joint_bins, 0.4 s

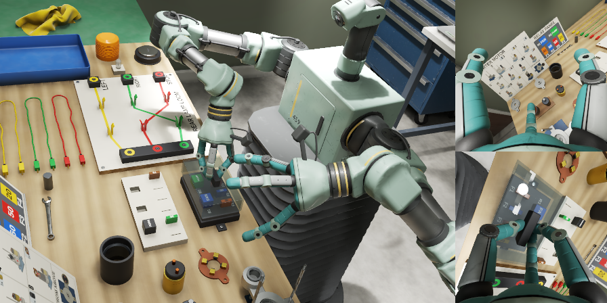R joints 99 24 -87 127 -120 85 -95, 393 25 103, 18 36 -92, 98 -11 15, 7, tips 0 -20 146, 4 5 146, -5 5 146. L joints 99 78 -58 118 -109 68 -84, 511 319 368, 84 -42 -35, -43 -90 6, 142, tips 0 82 147, 71 -41 147, -71 -41 147. Torso joints 283. Base. Camera 886 800 971, -43 -63 -65, -88 44 16

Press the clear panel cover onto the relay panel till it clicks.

125 128 126 129 125 126 128 87 128 128 128 129 127 129 128 128 129 128 128 128 128 128 128 128 255 128 128 128 128 128 128 128 128 128 128 128 128 128
